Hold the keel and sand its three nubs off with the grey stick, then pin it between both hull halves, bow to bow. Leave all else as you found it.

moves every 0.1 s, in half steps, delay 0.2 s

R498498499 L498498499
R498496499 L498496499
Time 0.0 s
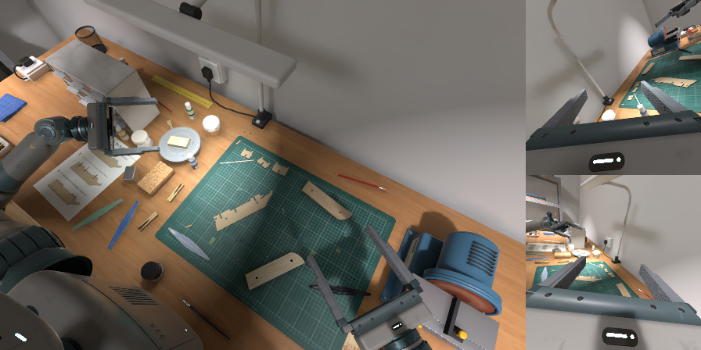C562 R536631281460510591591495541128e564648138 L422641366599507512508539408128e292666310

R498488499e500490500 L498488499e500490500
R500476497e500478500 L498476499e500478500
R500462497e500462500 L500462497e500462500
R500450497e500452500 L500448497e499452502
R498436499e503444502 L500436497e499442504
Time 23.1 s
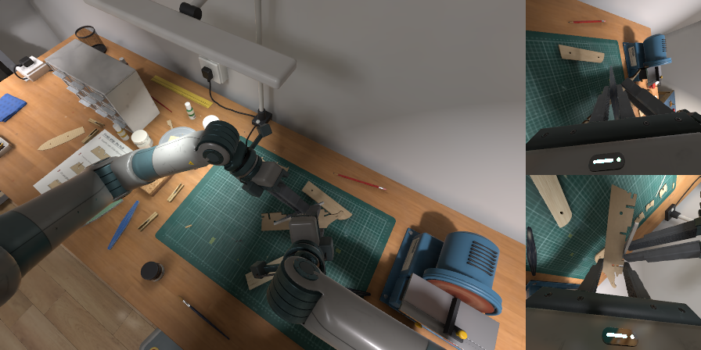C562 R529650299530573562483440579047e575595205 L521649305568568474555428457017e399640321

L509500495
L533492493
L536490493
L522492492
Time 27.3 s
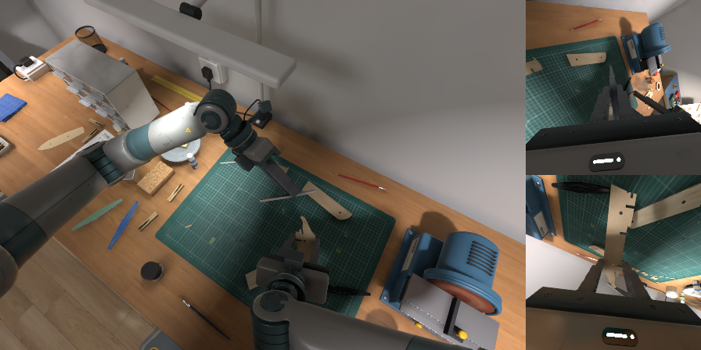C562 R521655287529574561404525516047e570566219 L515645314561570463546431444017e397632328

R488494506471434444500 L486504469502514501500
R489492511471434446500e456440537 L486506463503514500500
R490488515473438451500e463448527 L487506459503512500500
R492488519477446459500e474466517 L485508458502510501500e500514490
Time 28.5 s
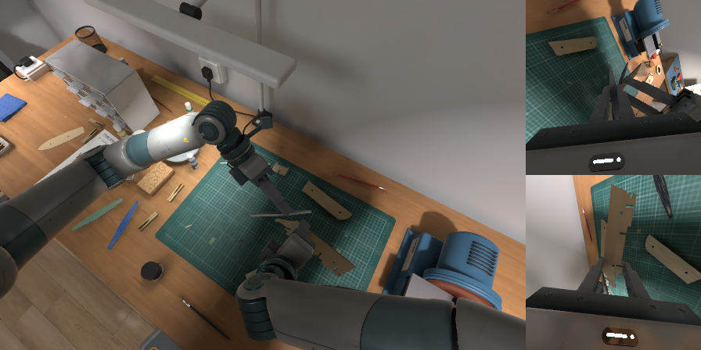C562 R518653292530575559443563448047e558547230 L511647303555571456537432437017e397634326

R500498497
hold
hold
L500506490
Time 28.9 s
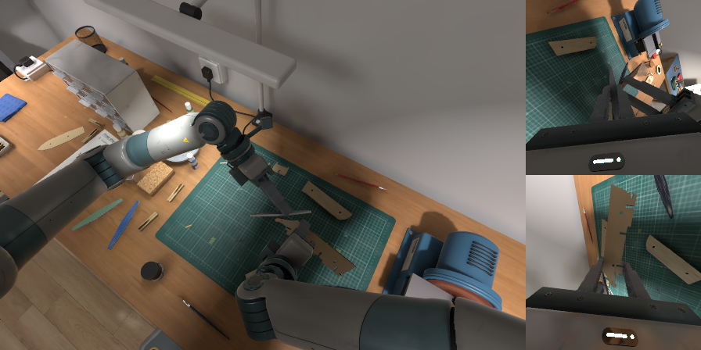C562 R518653292530575559443564448047e558547230 L511647303555571456538432437017e397634326

L501514483
L495514478499498502500
L486508479
L482500484
L486498489
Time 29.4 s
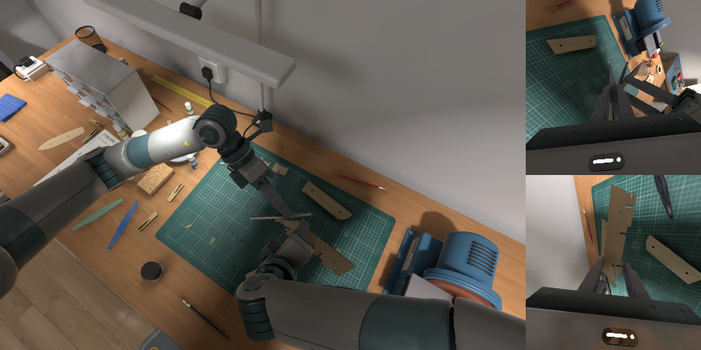C562 R518653292530575559443564448047e558547230 L510649301555571456538432437017e396635325

L505506494
L524514496
L527514498502502501500
L518510496
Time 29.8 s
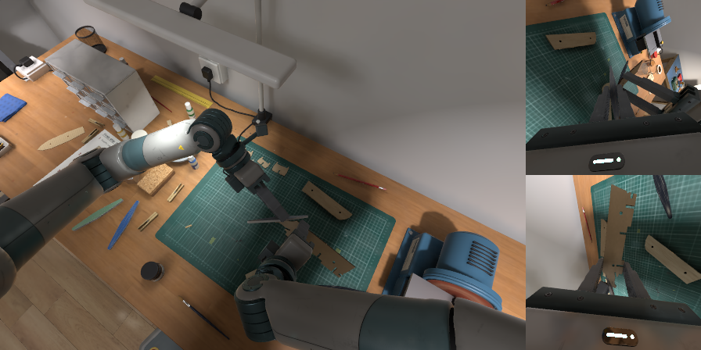C562 R517654291530575559443564448047e557547230 L509649300555571456538432438017e395636325

L493498492
L474490487
L471488485
L481492488
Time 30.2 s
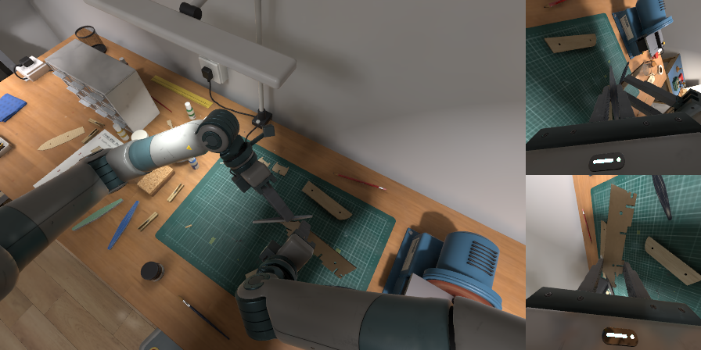C562 R518654291530575559443563447047e557547230 L511651301555572457539433437017e396636325

L507504495
L526512500
L528514499499502502500
L517508498
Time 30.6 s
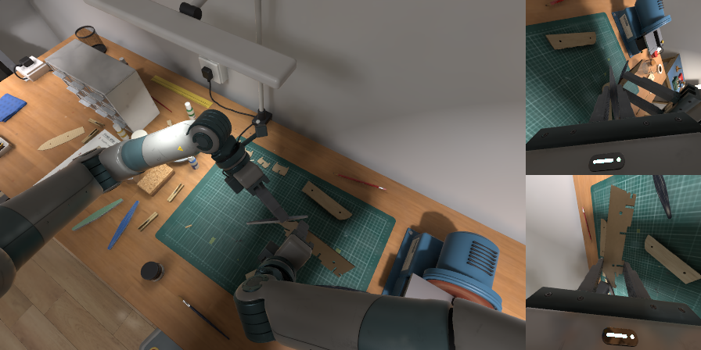C562 R517654291530575559444564447047e558547230 L508649300555572457538433437017e394635325

L493498492
L474490487
L473490486
L483492489
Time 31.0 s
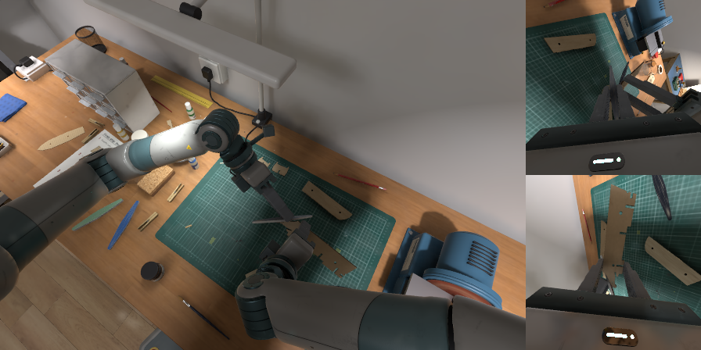C562 R517654291530575558444564447047e557547230 L511651301555572457539433437017e396636325

L507504495
L526512500
L527514501
L518508499
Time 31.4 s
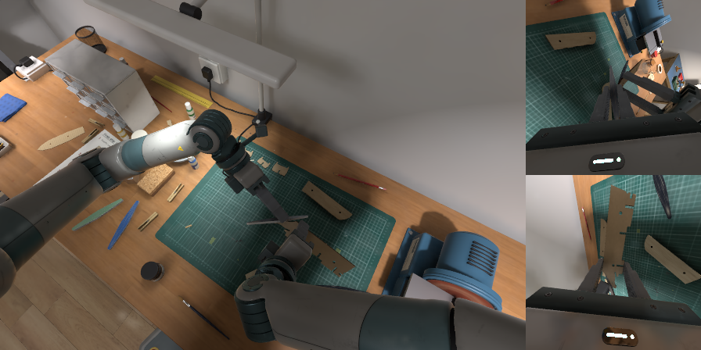C562 R517653291530575559444563447047e558547230 L508649300555571457538432437017e394635325

L493498492
L474490487
L473488486
L481492488
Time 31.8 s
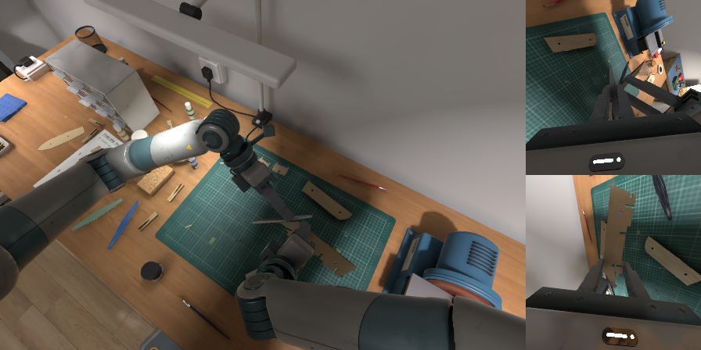C562 R518654291530575559444564447047e557547230 L511651301554572457539433437017e396636325

L507504495
L526512500
L527514501
L518508499
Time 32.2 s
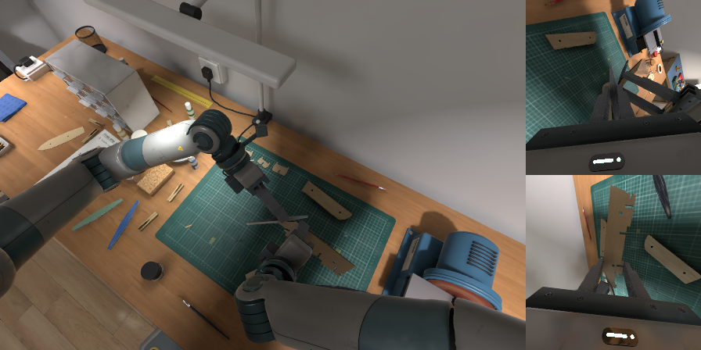C562 R517654291530575558444564447047e557547230 L509650300555572457538432437017e395635325

L493498492
L474490487
L473488486
L483492489
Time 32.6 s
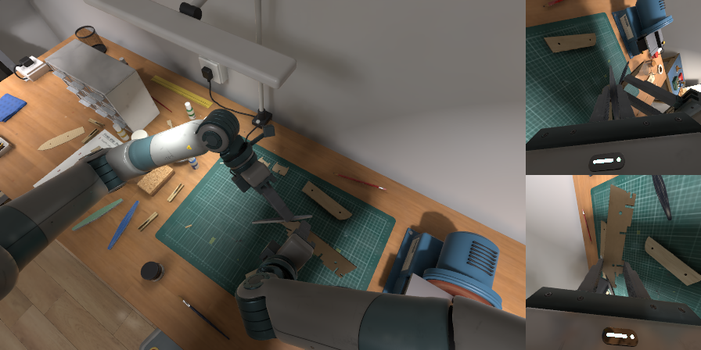C562 R518654291530575558444564447047e557547230 L511651301554572457539433437017e396635325

L508504496
L527512501
L527514501
L518508499
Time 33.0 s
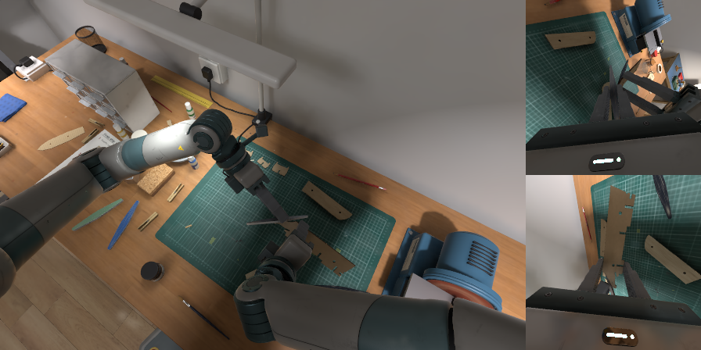C562 R517654291530575558444564447048e557547230 L509650300555572456538432437017e395635325

L493498492
L473488489
L471488488
L482490491
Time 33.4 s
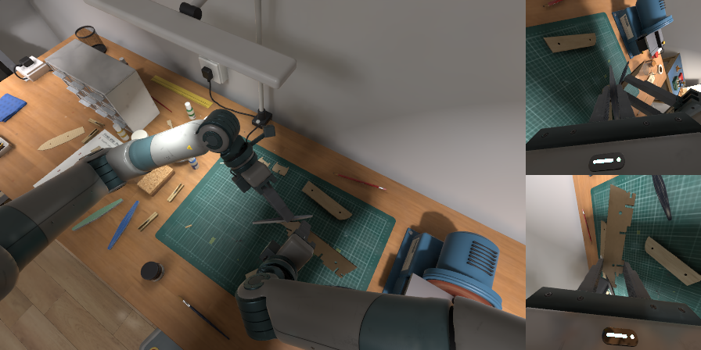C562 R518654291530575558444564447047e557547230 L511651301554572457538433437017e396635325

L501488508
L515484522
L517484524
hold
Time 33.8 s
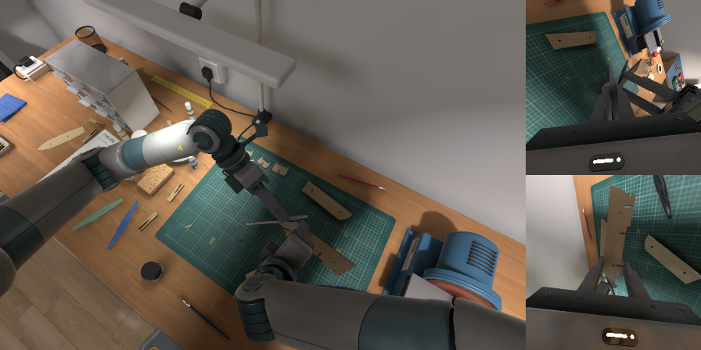C562 R517653292530575559444564447048e558547230 L508649300555572456538432437017e394635325

L503492505
hold
hold
hold
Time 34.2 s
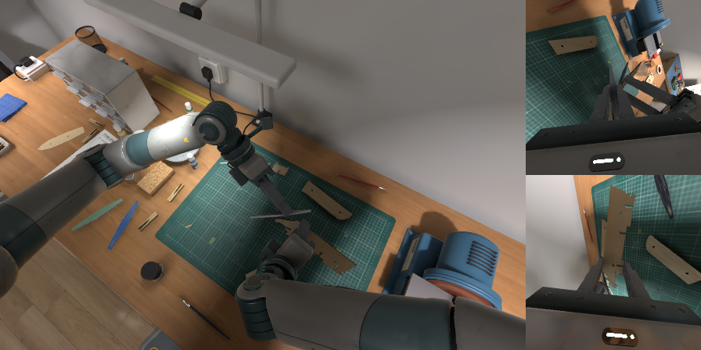C562 R518653292530575559443564448047e558547230 L510648303554572456538432437017e396633327

R500498497 L502494501
R492498497500498500500 L502490504501502498500
R478498495500496500500 L503484505501510496500
R458496492502494501500 L503482502499520494500
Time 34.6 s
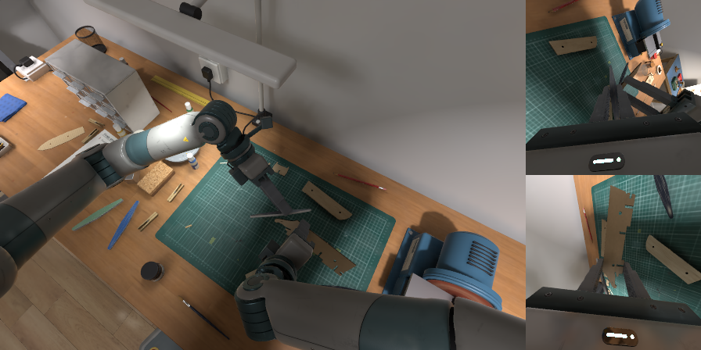C562 R518653292530575559443564448047e558547230 L510647304554572456538432437017e396633327

R436496490500490503500 L502482497497536490500
R416494490502486504500 L503482490496550486500e549496503
R405494491502482504500 L505486478493564479500
R404492493503480502500 L503492467488570473500
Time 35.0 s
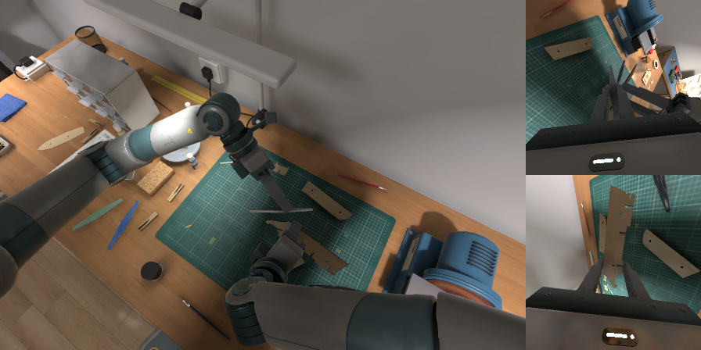C562 R509653291527575561445564446047e554548233 L511645304550569447525431433017e400632328

R408490497503480502500 L501498457486572466500
R418490501503478502500 L497504452481570462500
R433490504505480504500 L493508451481562460500
R448490505505482504500 L490510454481554462500
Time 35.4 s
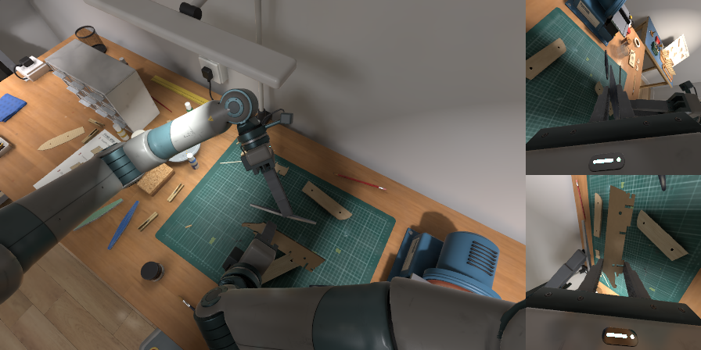C562 R495652291519574564450564441047e548549239 L511644299536557426487425435017e410634326

R465490506503486502500 L491510463485540470500
R478492505 L494508469489528479500
R488494503502494501500 L495506481493516487500
hold
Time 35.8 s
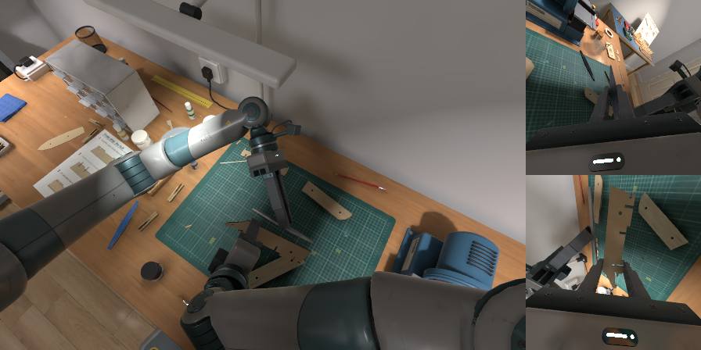C562 R488651292513573567454564438047e546550240 L510646294525545414460424448017e415637323

hold
hold
hold
L498506486500502503500
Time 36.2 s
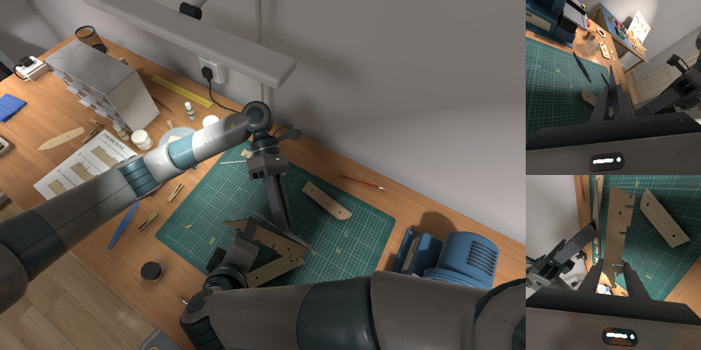C562 R487650292511573567455564438047e546549240 L510647292523542412455425452017e417638321

L495512478
L483512479
L473506489
L471500498
L477498500
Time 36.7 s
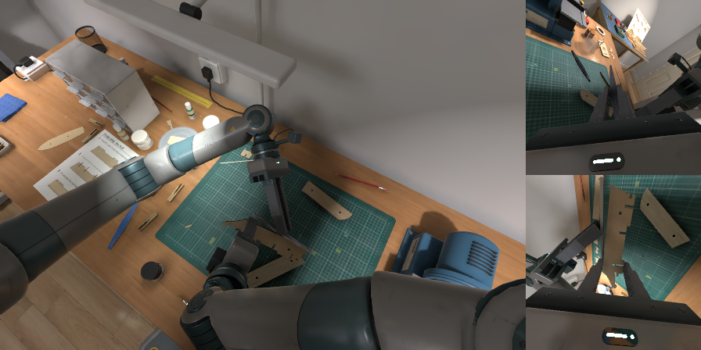C562 R487650292511573567455564438047e546549240 L508648290522542412455424453017e415639321

L506504489
L535512479
L540512475
L526508483
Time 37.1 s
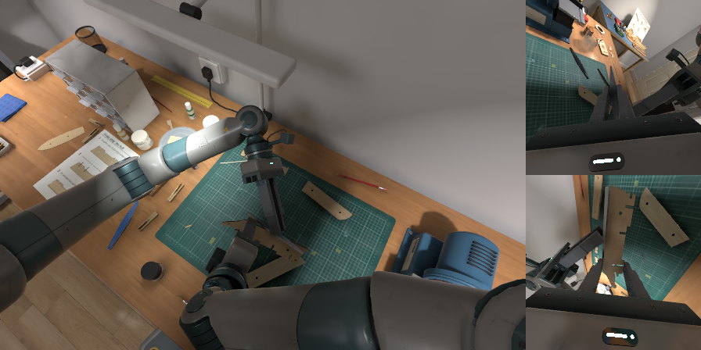C562 R487651292511574567455563438047e546550240 L506649290522542412455424453017e414640321

L487496500e494506498
L457490512e469502504
L454488513
L472492506
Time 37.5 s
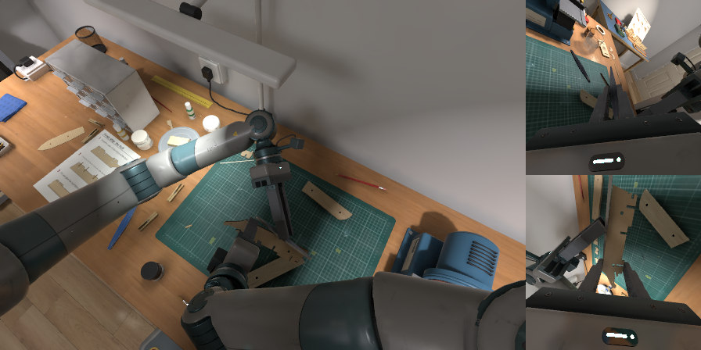C562 R487651292511573567454564438047e546550240 L510650288522542412455424453017e417640320

L510502490
R507498498 L540510478
L544512476
L527506485
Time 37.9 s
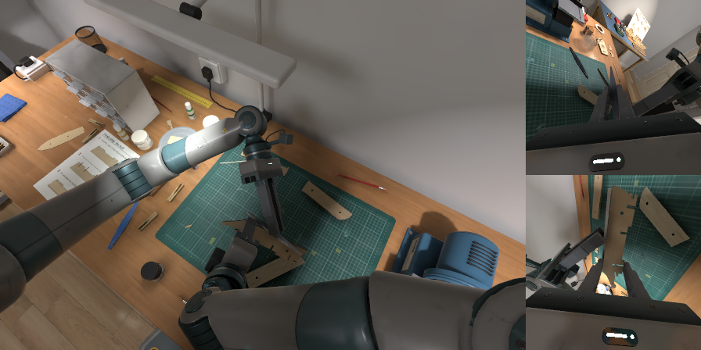C562 R487651292511574567454563438047e546550240 L506649290522542412455424453017e414640320

L489496501
L459488513
L456488514
L472492506
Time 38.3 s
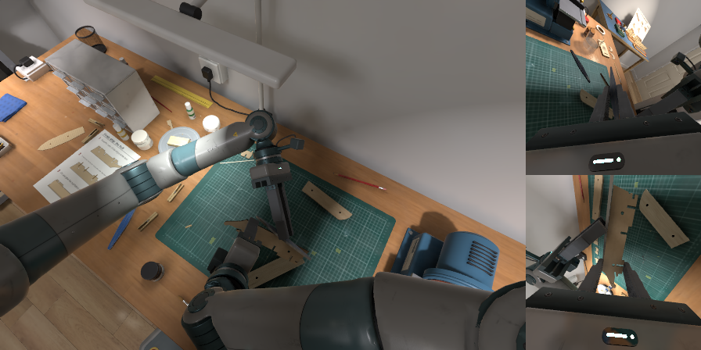C562 R487651292511573567455564438047e546550240 L509650288522542412455424452017e415640320

L510502490
L540510478
L543512478
L527506485
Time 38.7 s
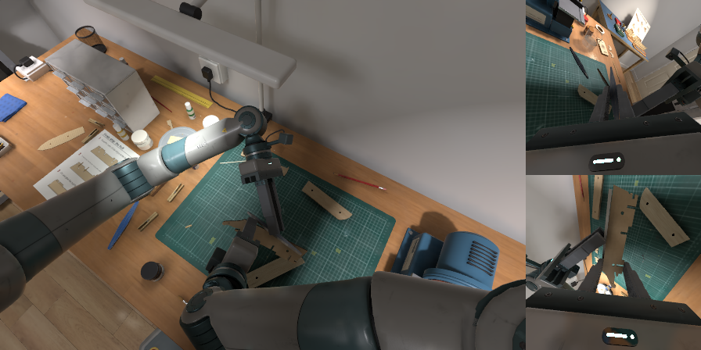C562 R487651292511573567455564438047e547550240 L505649290522542412455424452017e412640320

L489496501
L459488513
L456486514
L472492506
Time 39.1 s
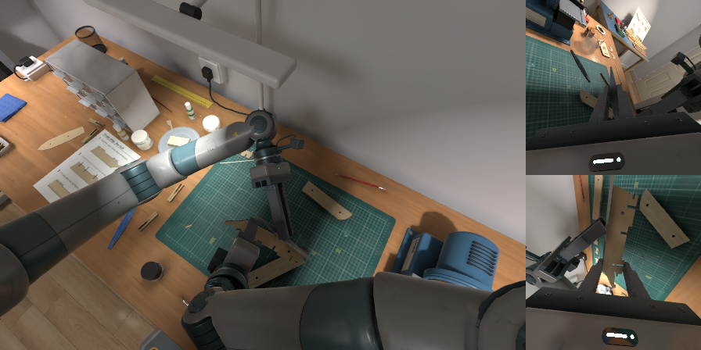C562 R487651292511573567455564438047e546550240 L509650288522542412455424452017e415640320

L510502490
L540510478
L543510478
L527506485
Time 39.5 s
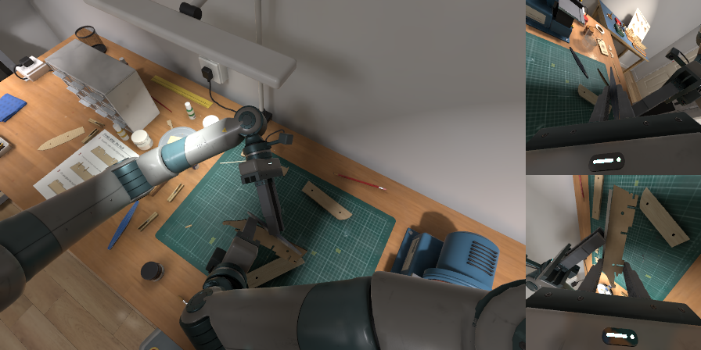C562 R487651292511573567454564438047e547550240 L506649290522542412455424452017e414640320

L489496501
L459488513
L456488514
L473490509
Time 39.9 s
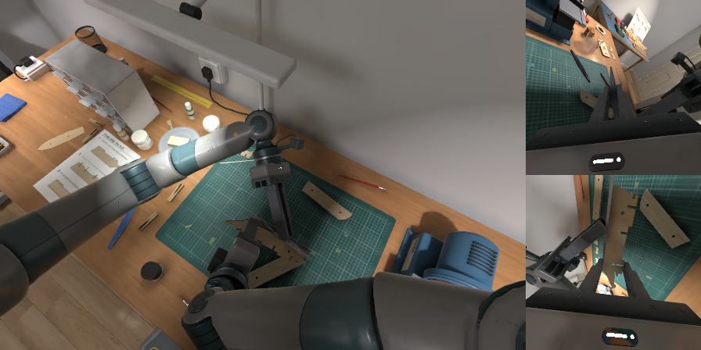C562 R487650292511573567455564438047e546550240 L509650288522542412455424453017e415640320

L506488505
L531484506
L535484507
hold
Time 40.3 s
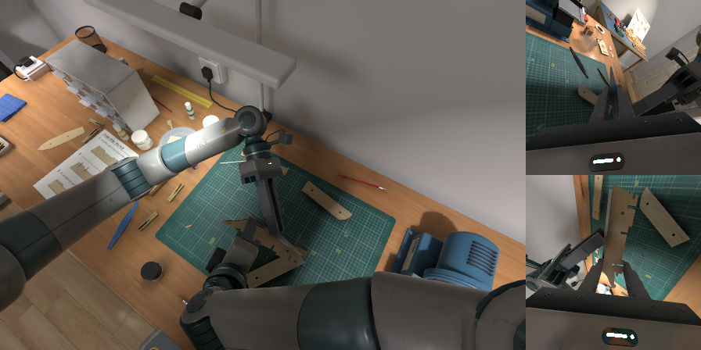C562 R487650292511573567455564438047e546549240 L506648290522542412455424453017e414639321

hold
hold
L500496497
hold
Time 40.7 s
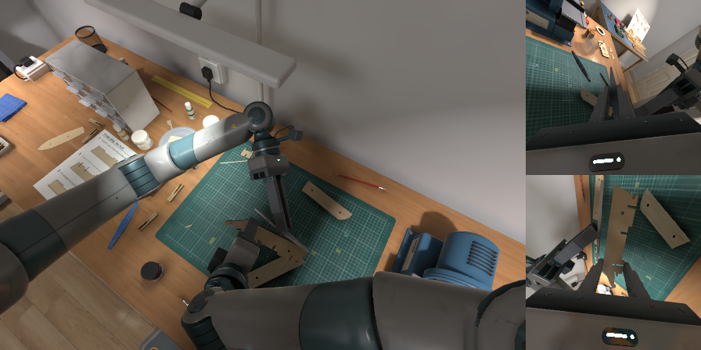C562 R487650292511573567455564438047e546549240 L509647291521542412455424453017e417638322

L502504491499500502500e511508493
L502514481499504504500
L495518478501504506500
L482512484
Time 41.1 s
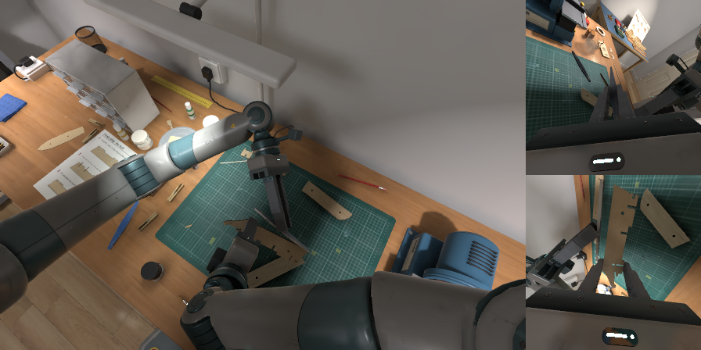C562 R487650292511573567455564438047e546549240 L509647291522542412455424453017e418638321

L474504495
L472498501e477494510
L491500495e489486514
L522510482e518484509
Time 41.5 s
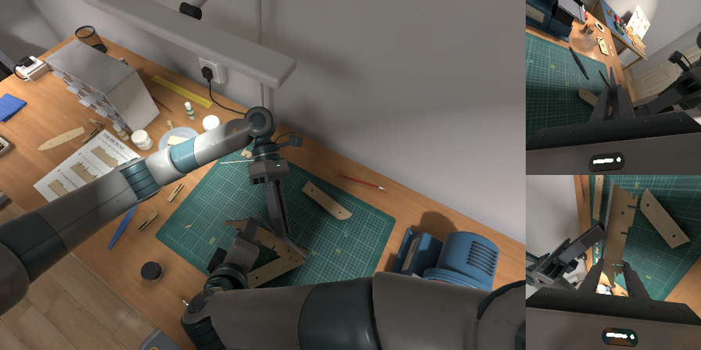C562 R487650292511573567455564438047e546549240 L508649289519543412456423453017e416639320

L539514477
L536512477
L506502492500500500500
L469492506
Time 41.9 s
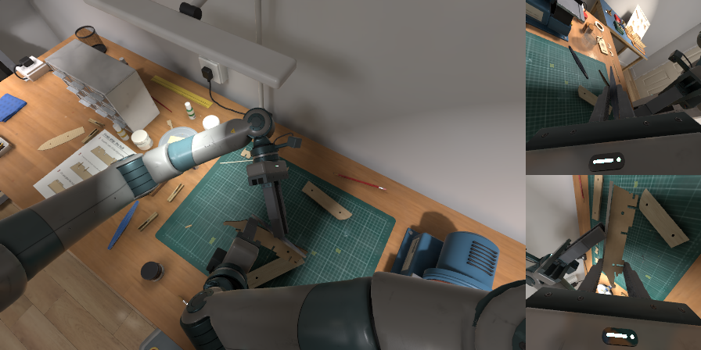C562 R487651292511573567454564438047e547550240 L510650288519543411456423454017e418637322

L453486514
L460488512
L490498500
L528508484
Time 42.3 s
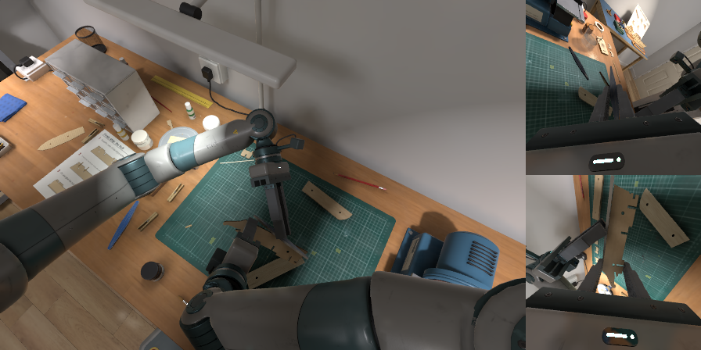C562 R487651292511573567455564438047e546550240 L507649289519543412456423453018e413637323

L543512478
L537510478
L517498495
L499480517
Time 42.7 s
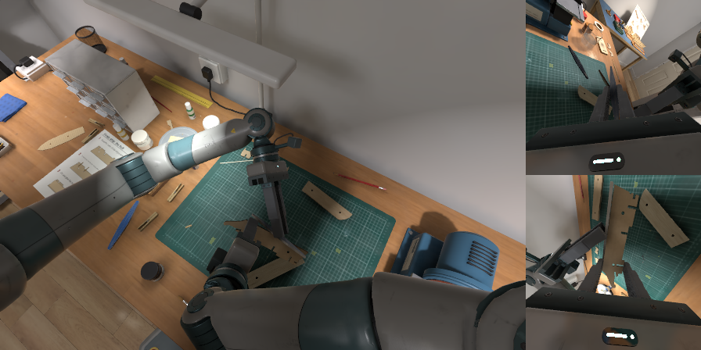C562 R487651292511573567454564438047e547550240 L510650288519542411456423454018e418637322

L493472525
L494476521
L498486509
hold
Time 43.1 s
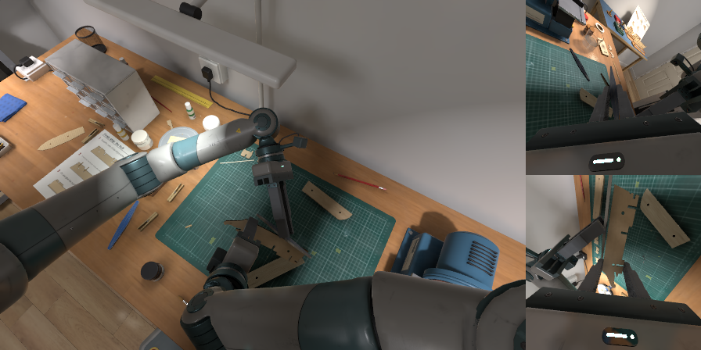C562 R487650292511573567455564438047e546549240 L510649289519542411456423454017e418636323

hold
hold
L499496504
L497494513503500500500
L488494531507500498500
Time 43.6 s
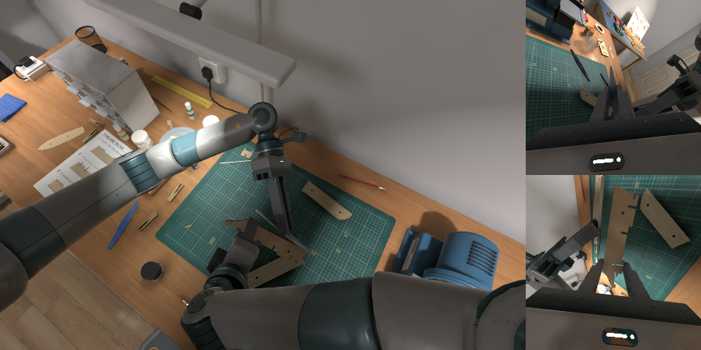C562 R487650292511573567455564438047e546549240 L510647291519542411456423454017e418635324

L472498549512500494500
L443508569520498488500
L416518581528496481500
L388534577534494476500
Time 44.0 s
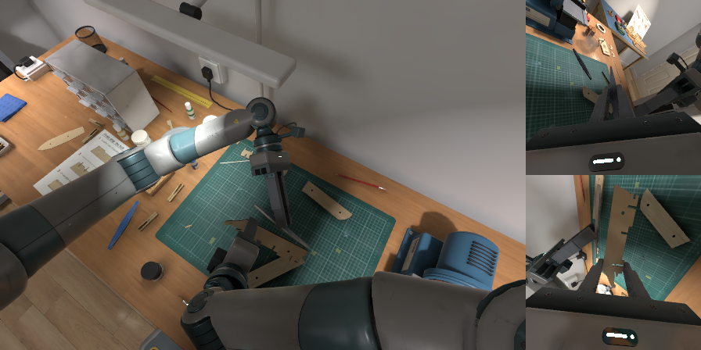C562 R487650292511573567455564438047e546549240 L509647295519545413455425452017e417633325

L368546564539494473500e334498501
L355556541541494471500e309500484
L349560521544494471500e295494469
L350564499542496472500
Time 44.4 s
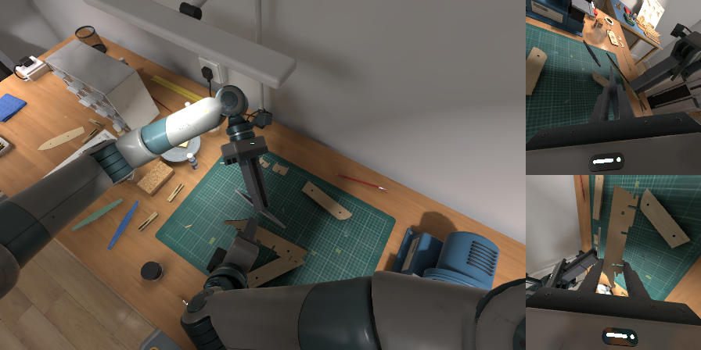C562 R487650292511573567455564438047e546549240 L494651307528556422449439439017e398631328

L356566483541496474500e288456453
L366566466540496475500e293406462
L373568454537496476500e305354476
L386568441536498477500e335340480
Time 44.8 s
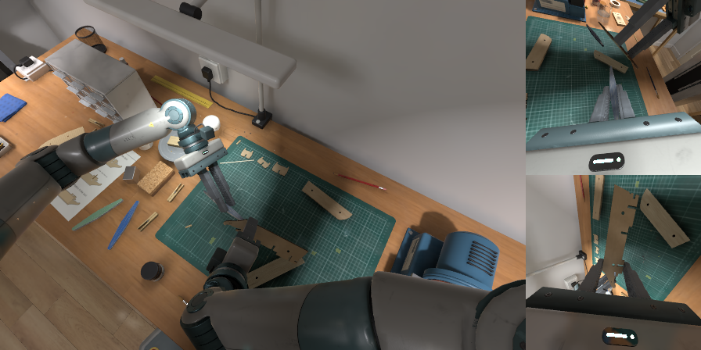C562 R487650292511573567455564438047e547549240 L470662310540567437444464426017e364629322

L396570431532498479500e369352478
L414570428526498483500
L432570431521498486500
L454564446515498491500
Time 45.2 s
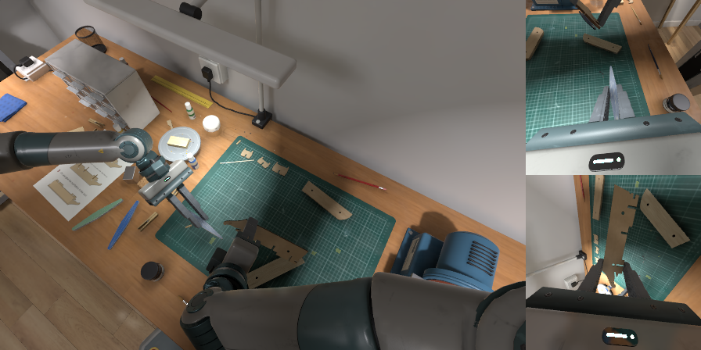C562 R487650292511573567455564438047e547549240 L451673302550572452442487419017e336607318

L471554462509498495500
L486540479
L493526489503500500500
L498514496
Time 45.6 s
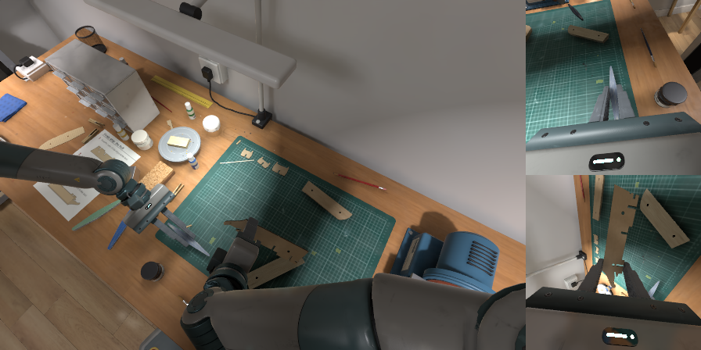C562 R487650292511573567455564438047e547549240 L442685292556573460443499418017e328599315

hold
hold
hold
L500498497500500500527
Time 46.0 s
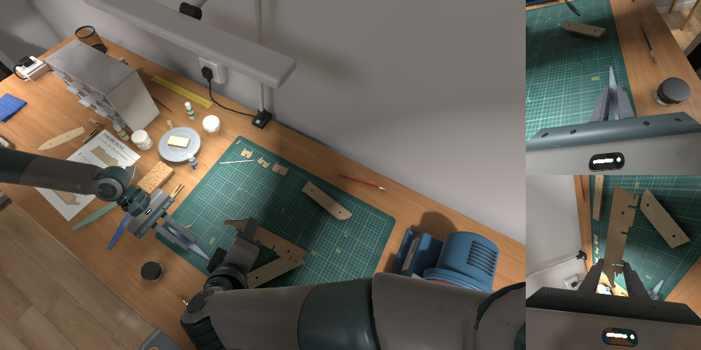C562 R487650292511573567455564438047e547549240 L442687292556573461443500418017e328601314

hold
hold
hold
hold
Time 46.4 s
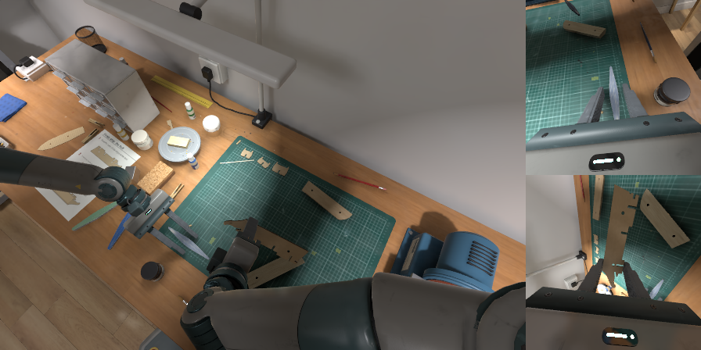C562 R487650292511573567455564438047e547549240 L442688292556573461443500418044e328601314

L500494497
L498486499
L502476504503498500500
R500498497 L509468512503494500500
L525466527504486501500
L544466545507476501500
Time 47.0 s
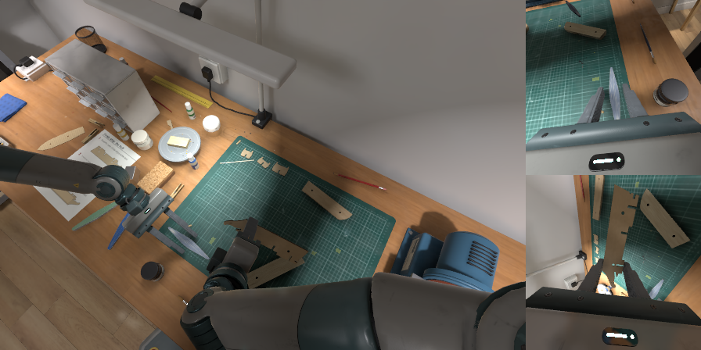C562 R487650292511573567455564438047e547549240 L442685293556574462443500418044e328598315

L565474566510464503500
L580482589513452503476
L588490608513444503500
L589494623513436500500
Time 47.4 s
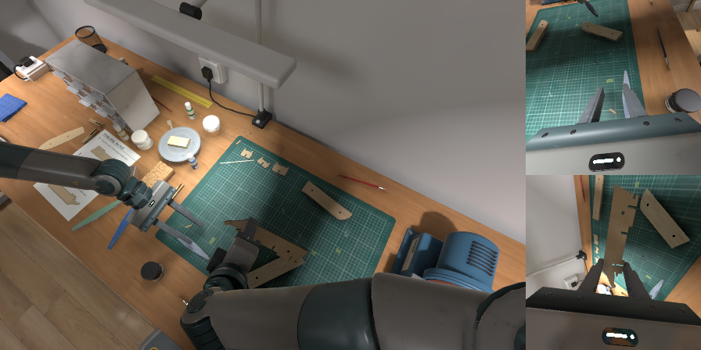C562 R487650292511573567455564438047e547550240 L450681302560576475457503410033e330602315

L584496635512432497500
L577498645512428494500
L569500651509426492500
L561502655507424488500
